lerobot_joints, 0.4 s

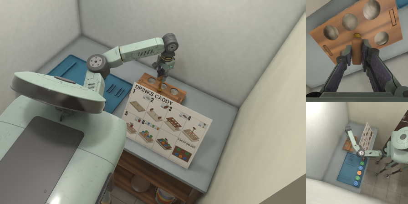R joints -21 103 77 79 79 105 157, 765 -187 184, 0 0 -100, 60 80 0, 19. Torso joints 618. Base. Camera -225 -311 1219, 61 9 -79, 30 -94 13
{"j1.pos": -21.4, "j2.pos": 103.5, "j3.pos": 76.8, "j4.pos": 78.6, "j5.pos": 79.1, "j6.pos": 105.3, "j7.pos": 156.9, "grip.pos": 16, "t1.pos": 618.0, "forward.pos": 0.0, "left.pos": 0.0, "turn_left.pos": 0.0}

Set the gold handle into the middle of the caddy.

{"j1.pos": -21.5, "j2.pos": 103.2, "j3.pos": 77.0, "j4.pos": 78.9, "j5.pos": 79.2, "j6.pos": 105.1, "j7.pos": 157.0, "grip.pos": 37, "t1.pos": 618.0, "forward.pos": -0.1, "left.pos": 0.3, "turn_left.pos": 0.0}
